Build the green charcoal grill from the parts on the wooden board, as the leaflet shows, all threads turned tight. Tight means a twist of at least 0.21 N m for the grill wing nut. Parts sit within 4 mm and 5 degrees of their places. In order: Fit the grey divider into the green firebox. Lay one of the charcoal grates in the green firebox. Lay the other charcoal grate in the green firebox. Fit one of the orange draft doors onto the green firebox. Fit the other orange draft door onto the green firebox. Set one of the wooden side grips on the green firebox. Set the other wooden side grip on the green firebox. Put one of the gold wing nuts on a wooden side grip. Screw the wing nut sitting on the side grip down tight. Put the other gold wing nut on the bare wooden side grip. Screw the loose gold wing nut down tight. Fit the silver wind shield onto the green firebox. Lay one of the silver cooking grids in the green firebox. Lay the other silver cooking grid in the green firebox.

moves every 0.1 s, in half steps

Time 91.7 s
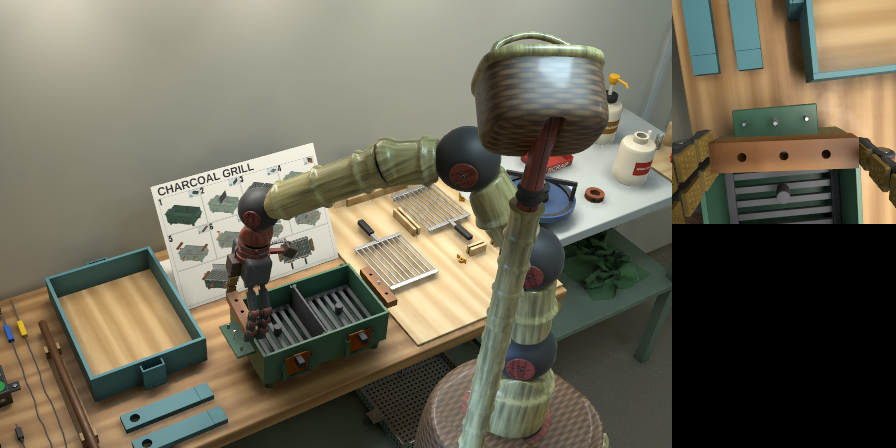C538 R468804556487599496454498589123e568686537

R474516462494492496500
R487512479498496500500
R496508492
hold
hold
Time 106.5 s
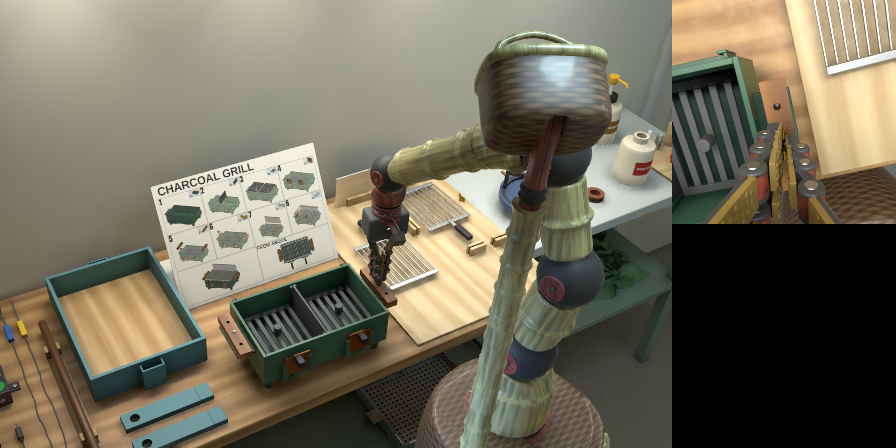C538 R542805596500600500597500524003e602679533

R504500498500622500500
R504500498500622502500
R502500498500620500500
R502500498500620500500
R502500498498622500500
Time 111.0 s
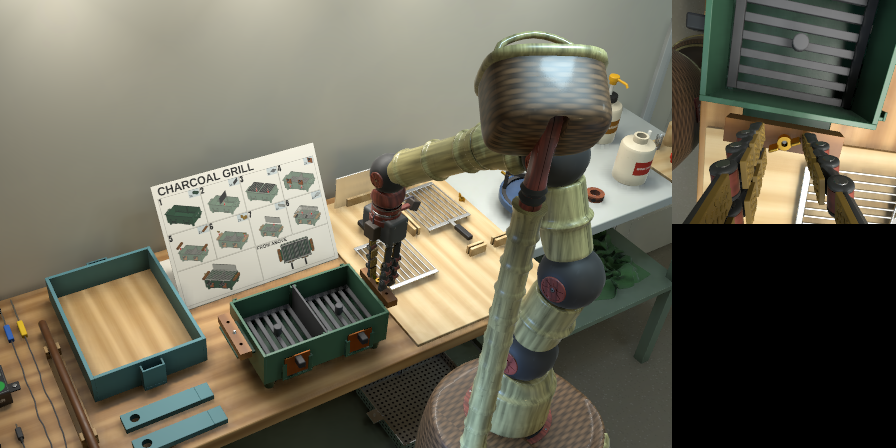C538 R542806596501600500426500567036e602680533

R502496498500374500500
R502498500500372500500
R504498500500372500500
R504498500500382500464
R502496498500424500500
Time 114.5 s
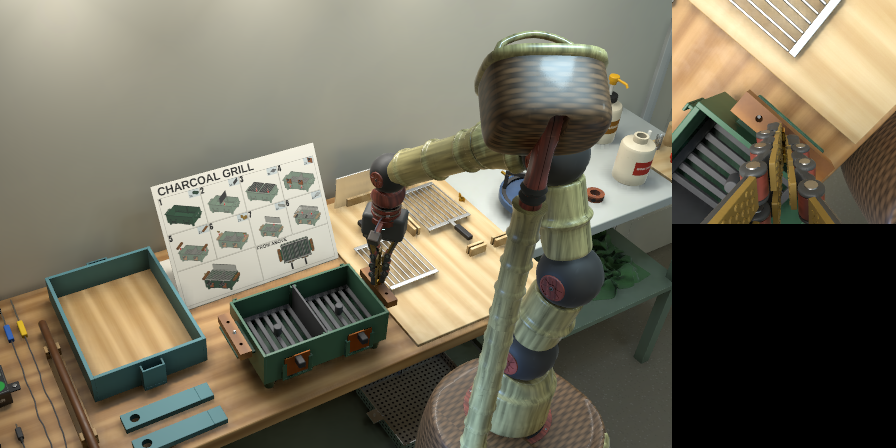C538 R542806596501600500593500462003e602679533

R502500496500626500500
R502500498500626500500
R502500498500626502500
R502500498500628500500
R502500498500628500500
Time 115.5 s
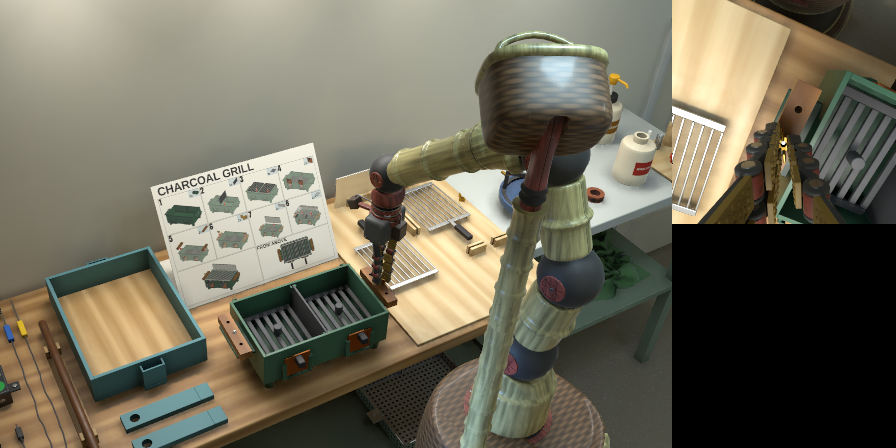C538 R542806596501600500444500417011e602679533

hold
hold
hold
hold
hold
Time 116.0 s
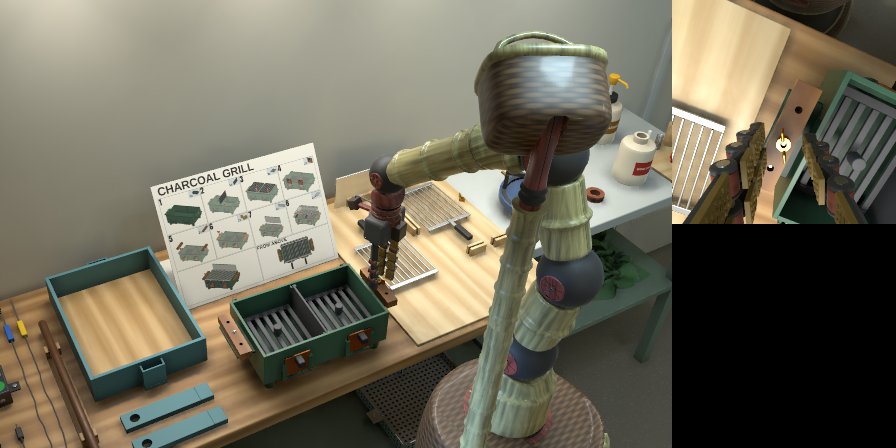C538 R542806596501600500444500417036e602679533

hold
R502494500500450502500
R502492502502402502500
R504492502502374502500
R504496500500374500500
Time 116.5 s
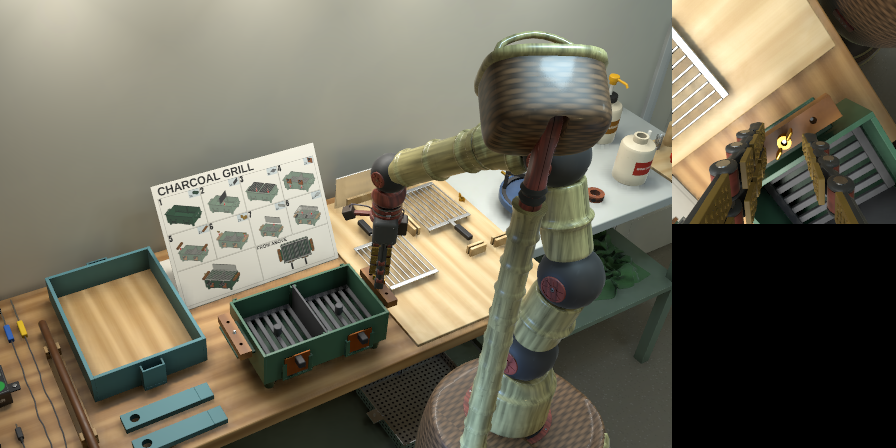C538 R542806596500600501506501400036e603679533

R502498500500372500500
R502498500500372500500
R502496500500372500500
R504496498500374500500
R502496500502374500500
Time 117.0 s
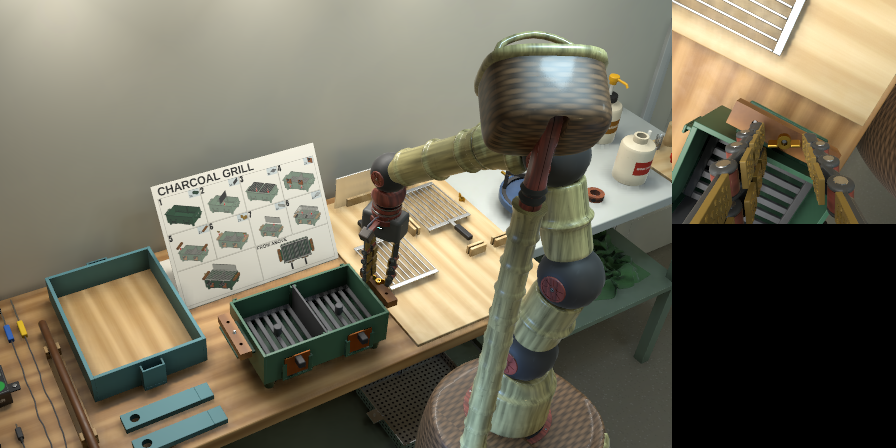C538 R542806596500600500591500460036e602679533

R504498500502374500500
R504498500500372500500
R504498500500372500500
R502498500500374500500
R502498500502374500500
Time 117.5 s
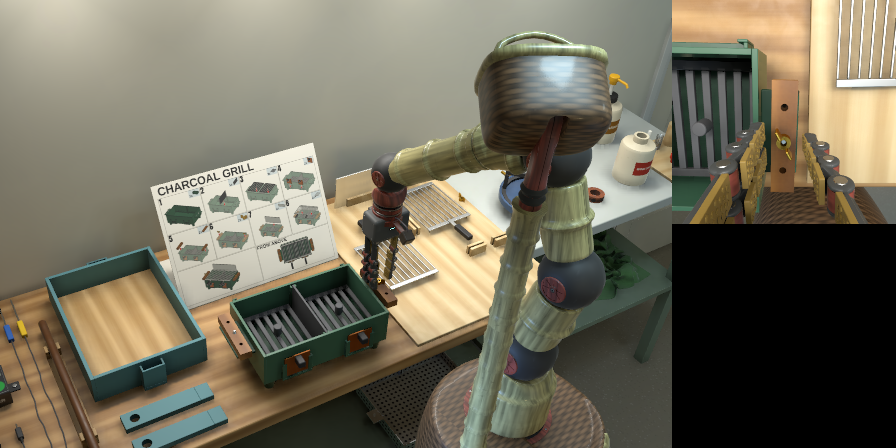C538 R542806596500600500578500563036e603679533

R502498498502372500500
R502496498502372500500
R504496500500374498500
R504496500500374498500
R502498500500372500500
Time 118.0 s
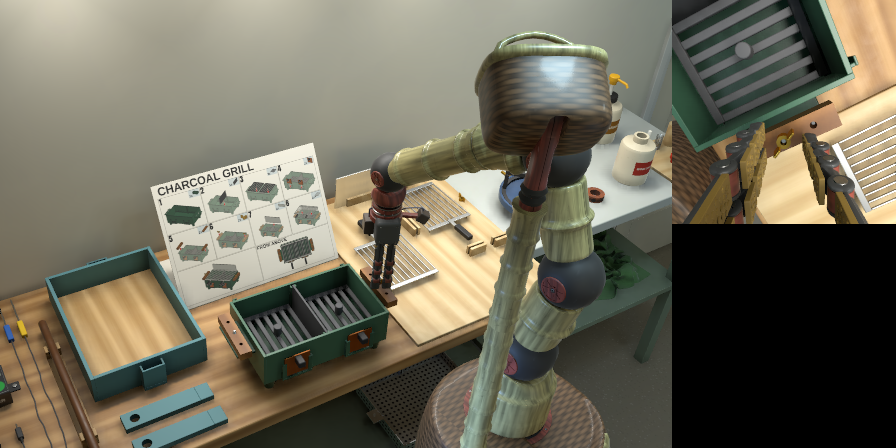C538 R542806596500600500479500598036e602679533

R502498498502372500500
R504498500502374500500
R504498500502374500500
R502498500500372500500
R502496500500372500500
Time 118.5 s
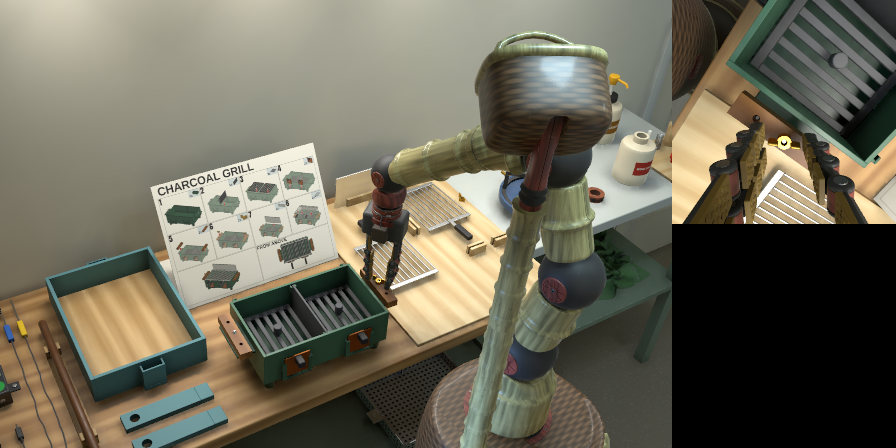C538 R542806596500600500403500525036e603680533

R502496500500372500500
R504496500500382500464
R504498498500422500500
hold
R502498498502494500500
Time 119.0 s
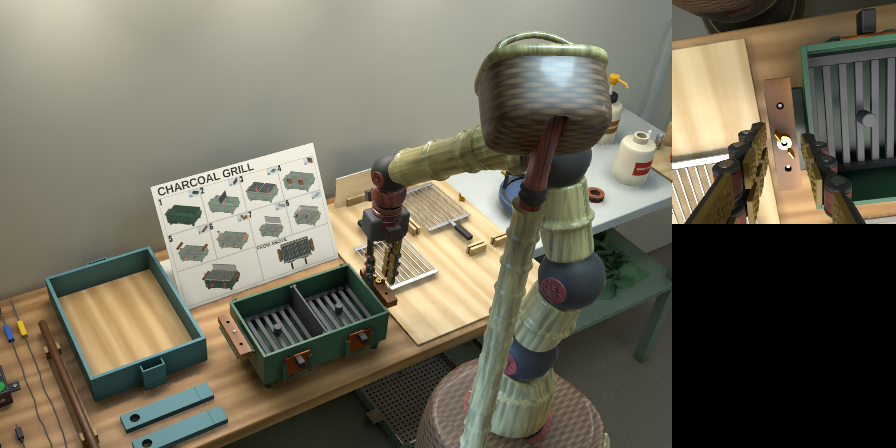C538 R542806596500600500409500459030e603680533

R502496500
hold
hold
hold
hold
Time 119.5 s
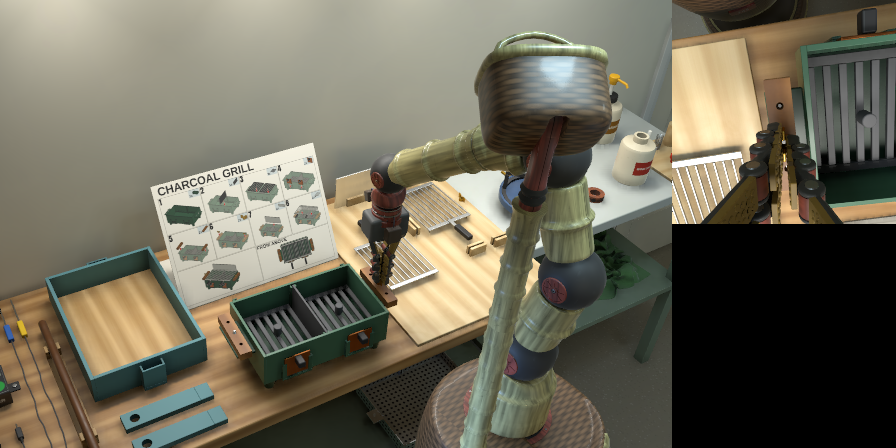C538 R542806596500600501409500458003e603680533

hold
R502496500500508500500
R502496500500550502500
R502496500500594502500
R502496500498620502500
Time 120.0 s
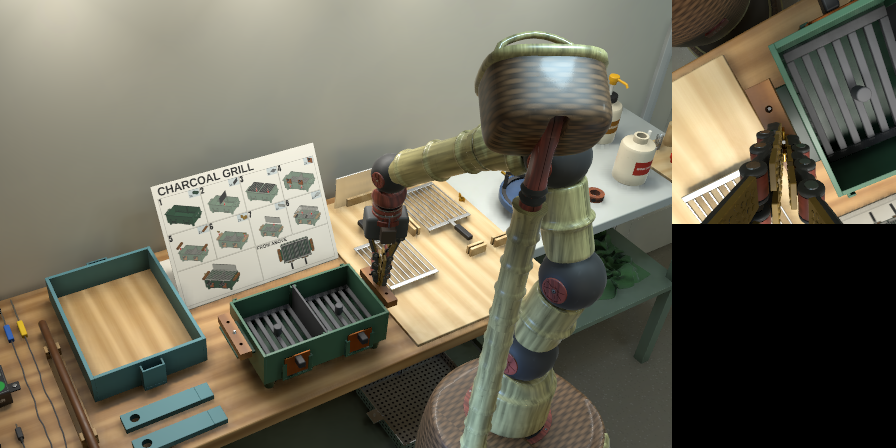C538 R542806596500600501400500499003e603680532

R502496500498626500500
R502496500498628500500
R504496500500628502500
R504498500500628502500
R504498500500628502500
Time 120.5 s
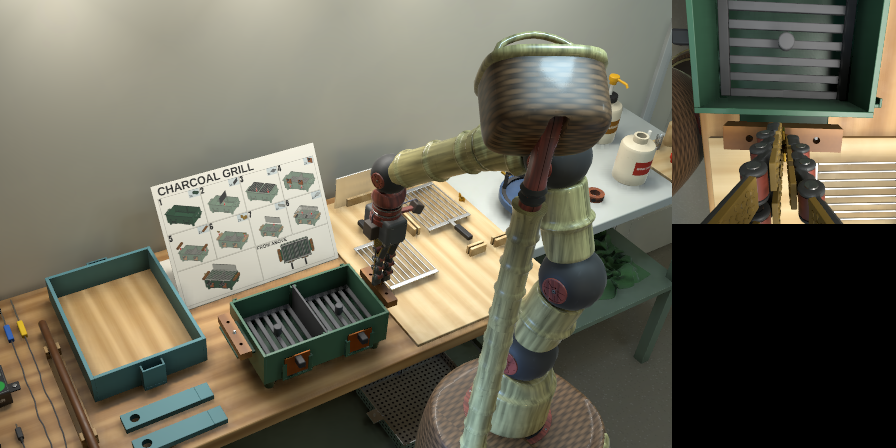C538 R542806596500600501454499589003e603680532

R504498500498628502500
R504498500498628502500
R504498500498626502500
R504498500500626502500
R504498500500628502500
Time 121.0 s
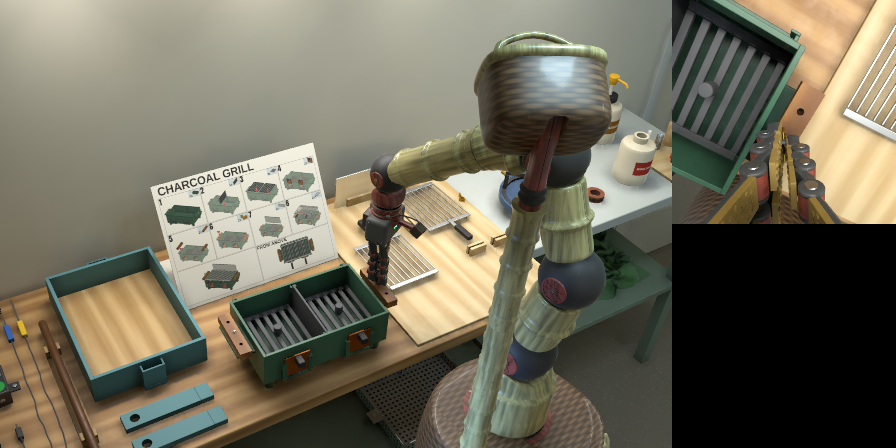C538 R542806596500600501558499581003e602680533

R504498500500628502500
R504498500500628502500
R504498500500628500500
R504498500500628500500
R502498500500626502500
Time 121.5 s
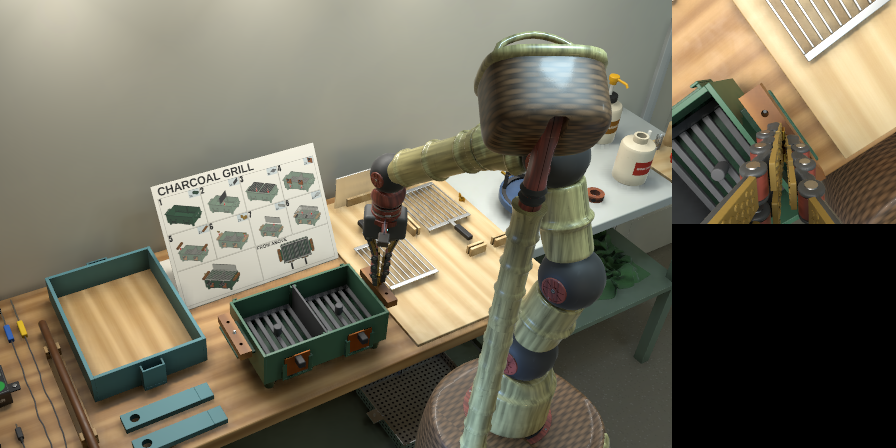C538 R542806596500600500599500484003e602680533

R502498500500626502500
R502498500500628502500
R502498500498628500500
R502498500500628502500
R502498500500628502500
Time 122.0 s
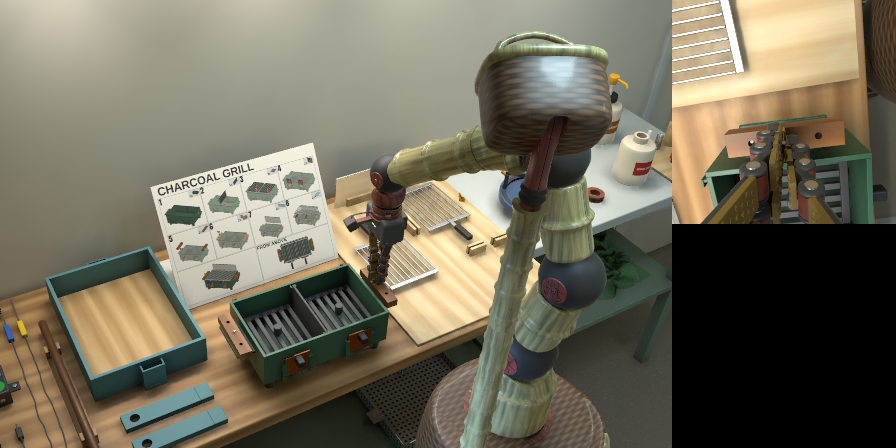C538 R542806596500600501531500405003e602680533

R502498500500628502500
R502498500500626502500
R502498500500618502530
R502498500500578502500
R502498500500534502500
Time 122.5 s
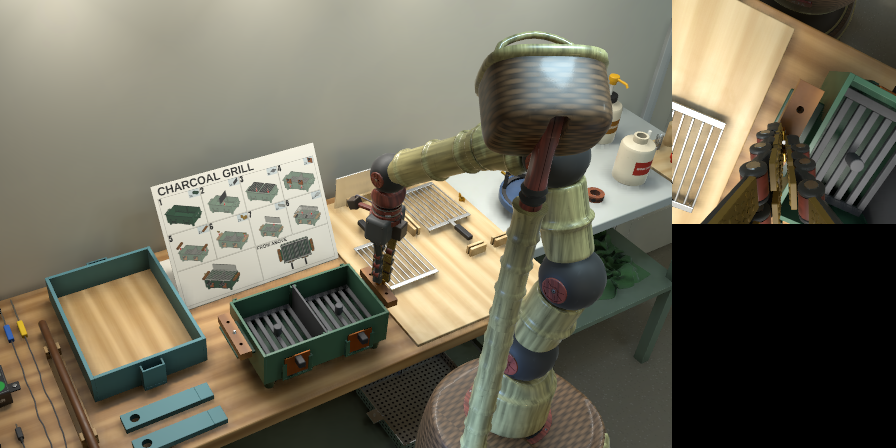C538 R542806596500600500445500416003e602680533

hold
hold
hold
hold
hold
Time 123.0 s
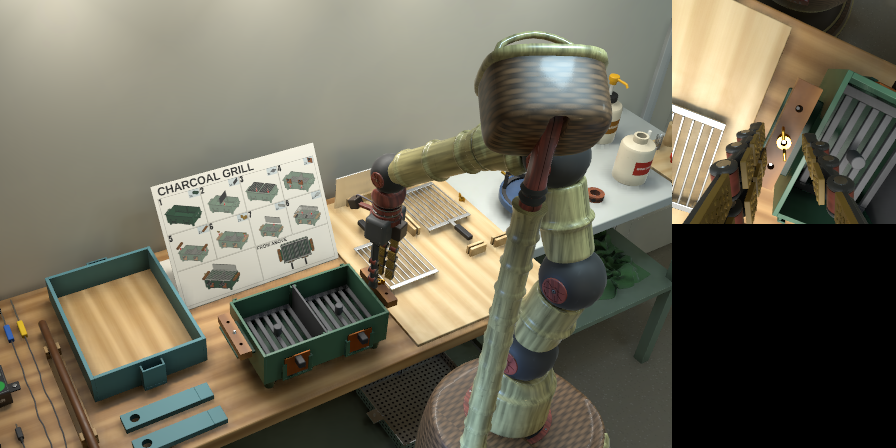C538 R542806596500600500445500417036e602680533

hold
hold
R504496500500452500500
R504496500500402498500
R504496500500376498500
R502498500500374500500
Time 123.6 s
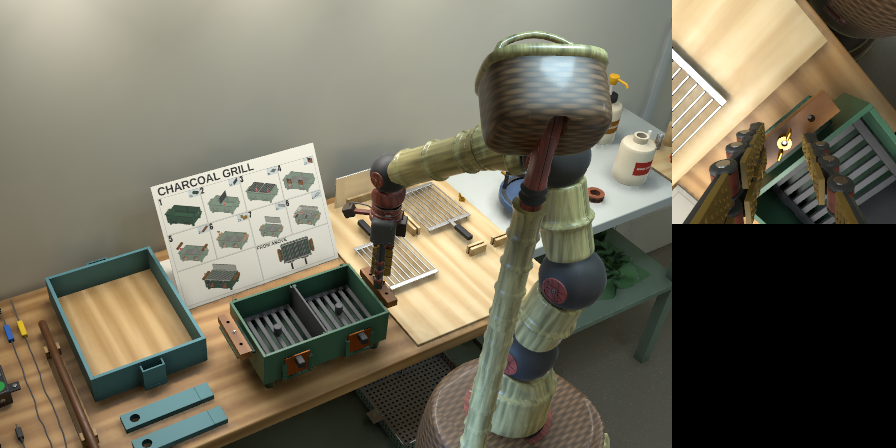C538 R542806596501600500494500400036e602680533

R502498500500374500500
R504498500500374500500
R504496498500374500500
R504496498500372500500
R502498500500372500500
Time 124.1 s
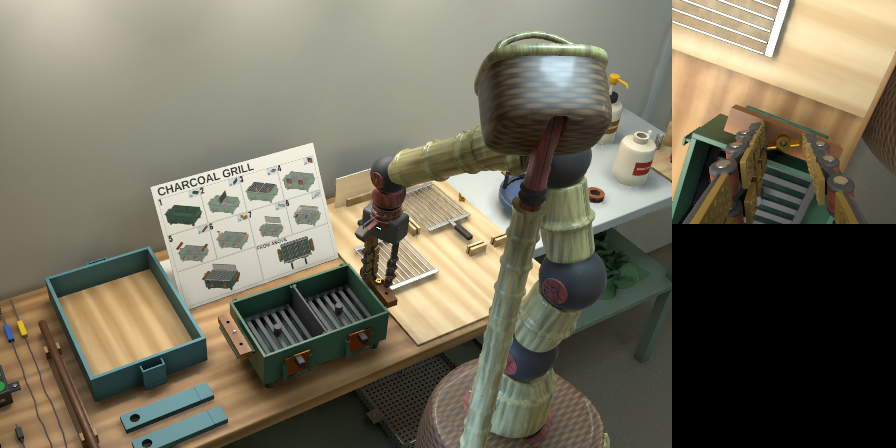C538 R542806596500600501586500449036e603680533

R502498500500374500500
R502498500500374500500
R504496500500374500500
R504498500500374498500
R502498500500374498500
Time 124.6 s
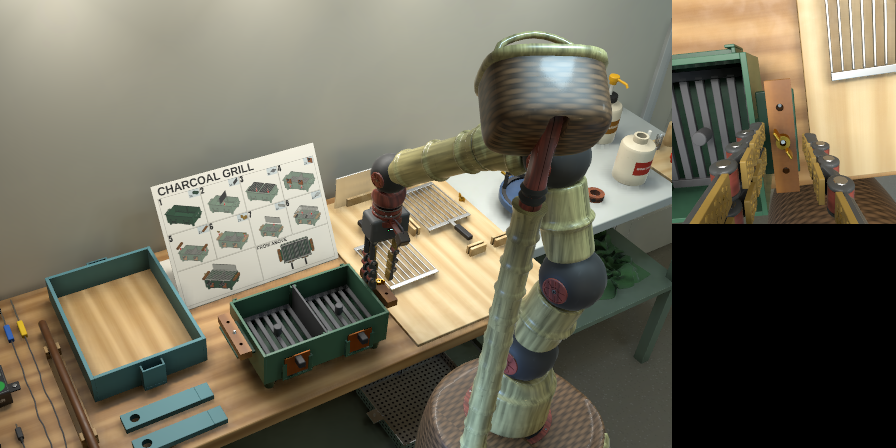C538 R542806596500600501585499553036e603680533

R502498500500372500500
R502496500500372500500
R504496500500374500500
R502496498500374500500
R502498500500374500500
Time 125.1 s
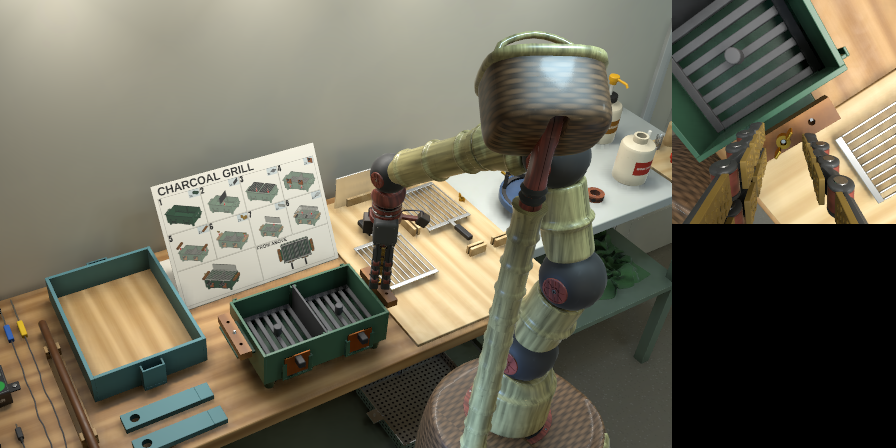C538 R542806596500600500491500600036e602680533

R502498500500374500500
R504498500500374500500
R504496500500374500500
R504496498500372500500
R502496498500372500500
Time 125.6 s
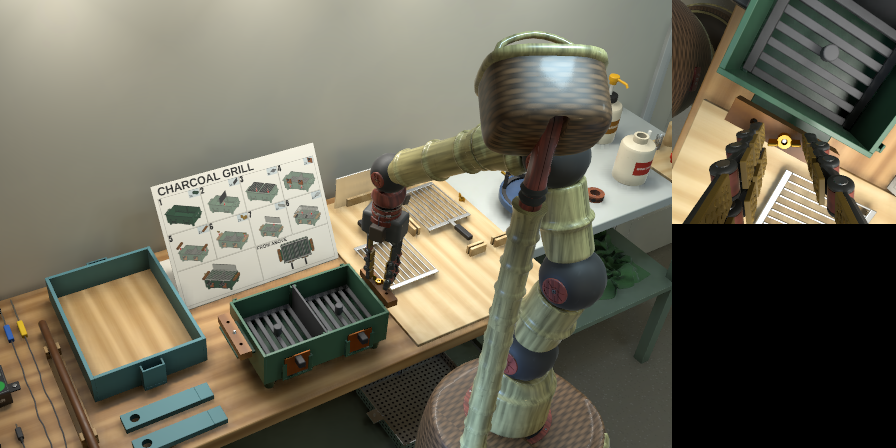C538 R542806596500600500407500537036e602680533

R502498498500374500500
R502498500500382500464
R502498500500422500500
hold
hold
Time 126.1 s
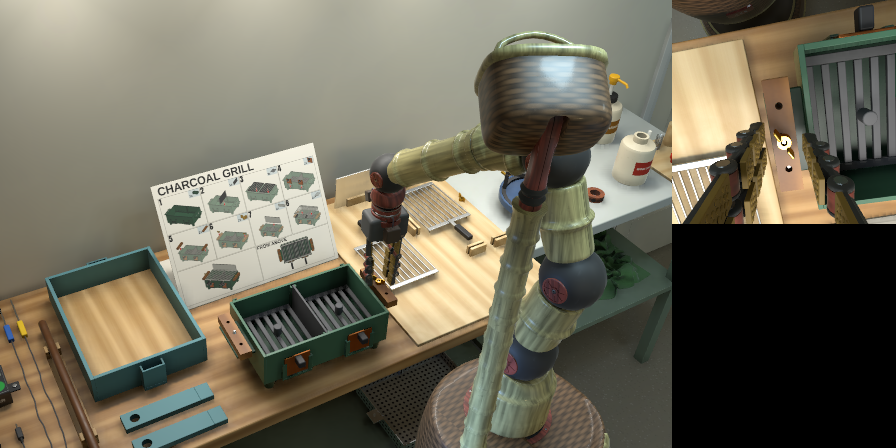C538 R542806596500600500408501461036e602680533

R504496500500500500500
hold
hold
hold
hold
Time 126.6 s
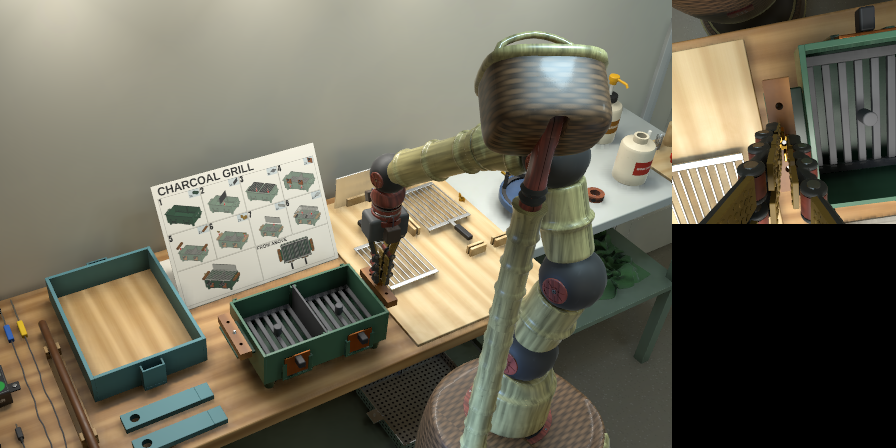C538 R542806596501600500408501461003e602680533

hold
hold
hold
R504496500500508500500
R504498500500548500500
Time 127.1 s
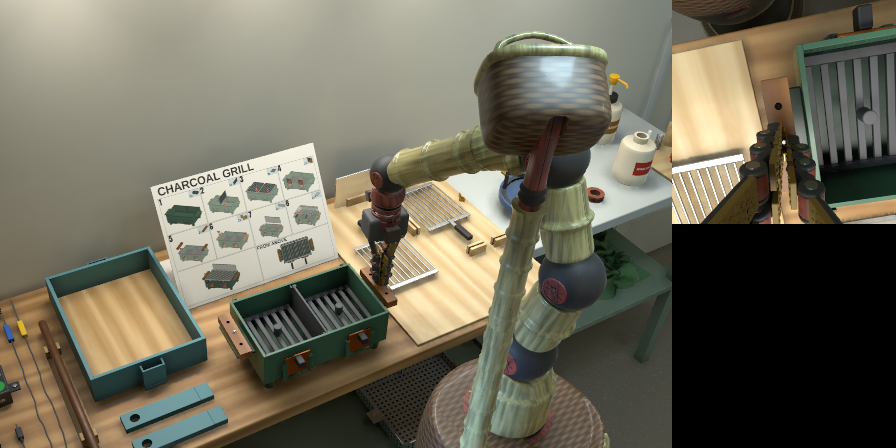C538 R542806596500600500406500465003e602680533

R504498500500594500500
R504498500500622500500
R504498500500628500500
R504498500500628500500
R504498500500628500500
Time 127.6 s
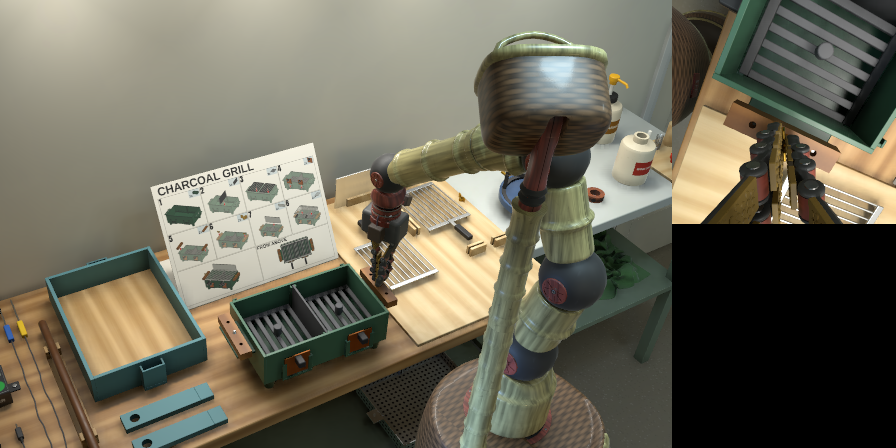C538 R542806596500600500422500562003e602680533

R504498500500628500500
R504498500500628500500
R504498500500628500500
R504498500500628500500
R504498500500628500500
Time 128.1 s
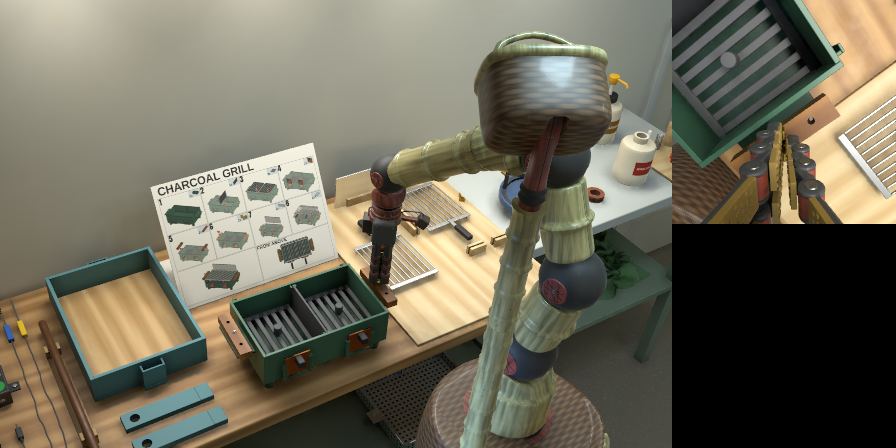C538 R542806596500600500519500598003e602680533

R504498500500630500500
R504498500500630500500
R504498500500628500500
R504498500500628500500
R504498500500628500500
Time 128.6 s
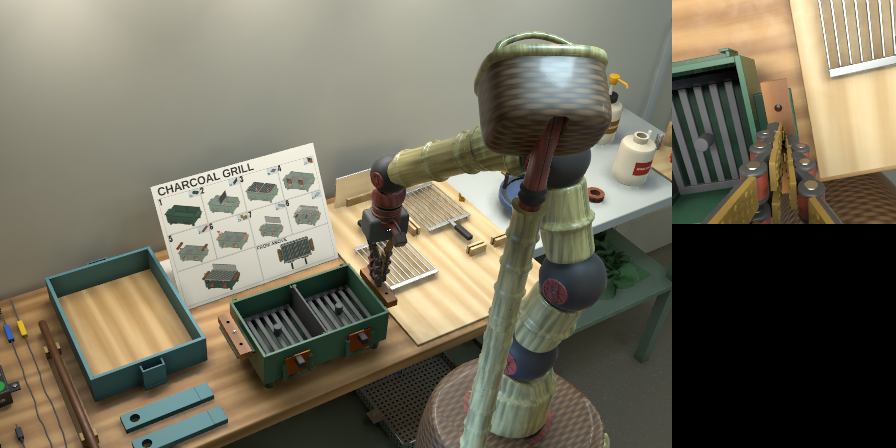C538 R542806596500600500596500527003e602680533

R504498500500628500500
R504498500500628500500
R504498500500628500500
R504498500500628500500
R504498500500628500500
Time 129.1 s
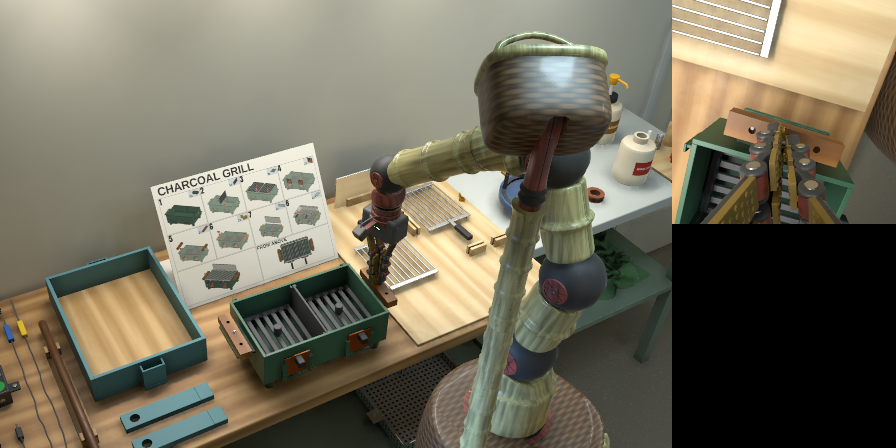C538 R542806596500600500568500427003e602680533

R504498500500630500500
R504498500500630500500
R504498500502628500500
R504498500502628500500
R504498500500620500530
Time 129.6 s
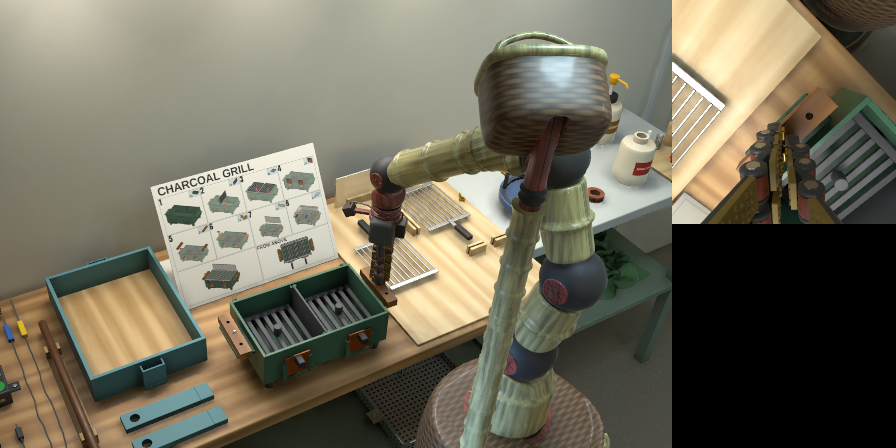C538 R542806596500600500466501406003e602680533

R504498500500580500500
R504498500500534500500
hold
hold
hold
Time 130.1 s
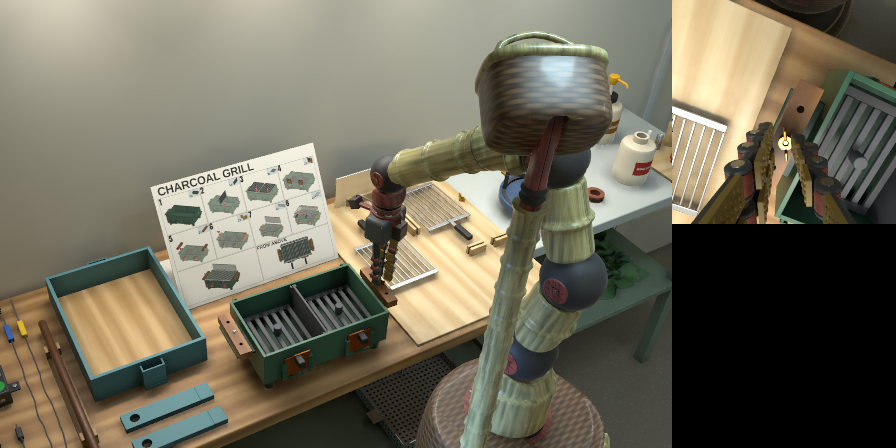C538 R542806596500600500444500417025e602680533

hold
hold
hold
hold
R502496500502454500500
R502496500502406502500
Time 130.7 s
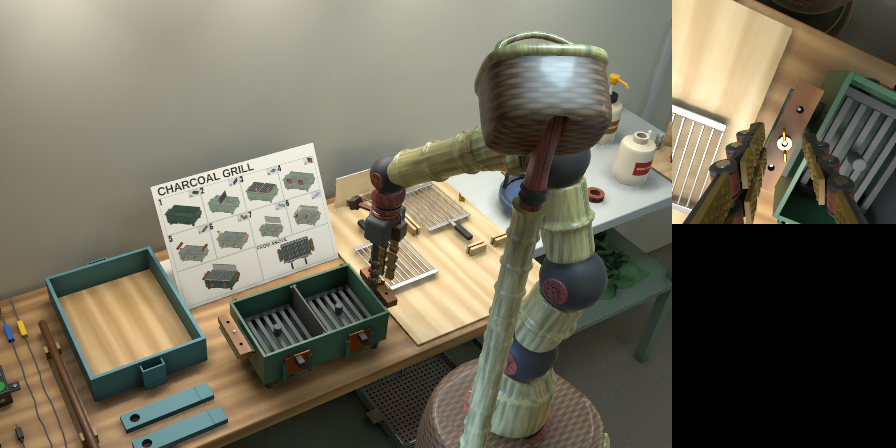C538 R542806596501600501452501412036e602680533

R502496498502378500500
R504498500500376500500
R502498500500376498500
R502498500500378500500
R502496500500378500500
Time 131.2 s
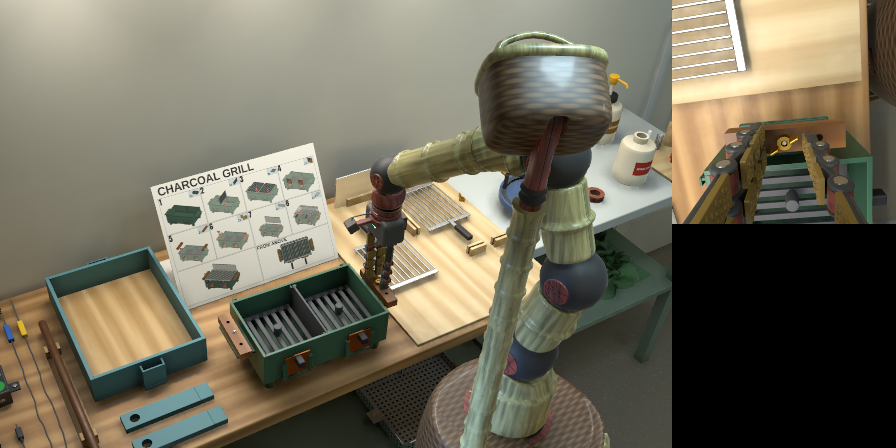C538 R542806596500600501553501415036e603680533

R504496500500376500500
R504496500502376498500
R502498500502378498500
R502498498500378498500
R504498500500384498464
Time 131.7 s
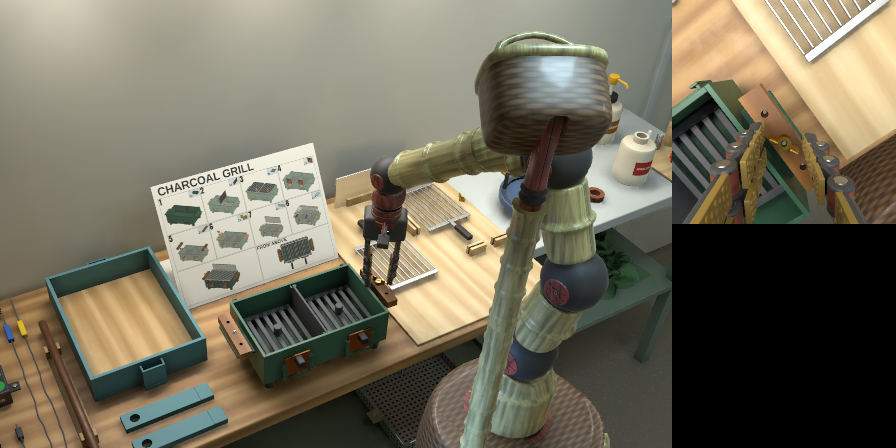C538 R542806596500600501600500505036e603680532

R504496500500424500500
R504496500500468500500
hold
hold
hold
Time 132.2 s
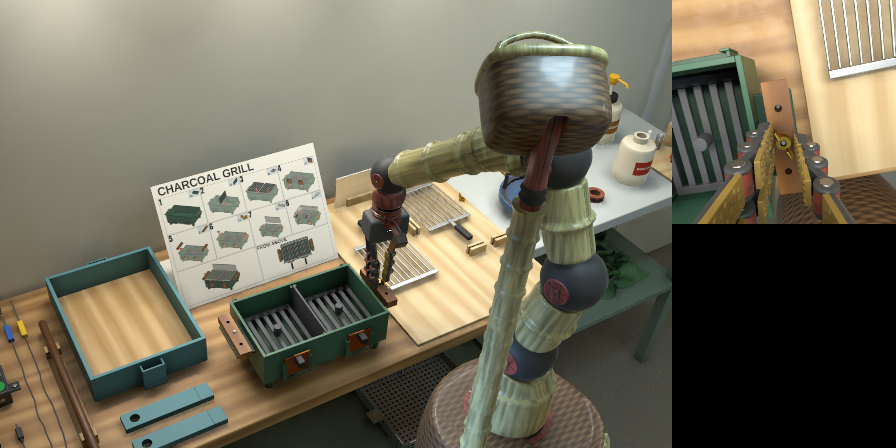C538 R542806596500600501592499539016e603680532

hold
hold
hold
hold
R504498498500508500500
